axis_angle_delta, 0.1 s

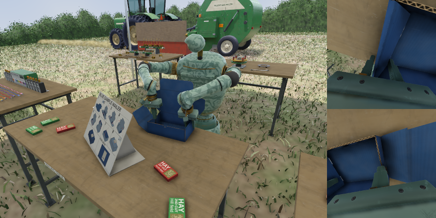R 630 -100 75, 0 10 -99, 7 -99 -10, 0. L 583 125 47, -29 1 -96, 7 -100 -3, 38. Base. Camera 1502 524 623, -77 -49 -42, -52 85 -4

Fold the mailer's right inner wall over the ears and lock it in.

right position: -0.1 -0.1 -0.9; rotation: -0.67 0.74 0.06 0.4
left position: -1.3 0.4 -1.8; rotation: -0.02 1.00 0.00 7.5; gripper: 2.5
base: 0.0 0.0 0.0
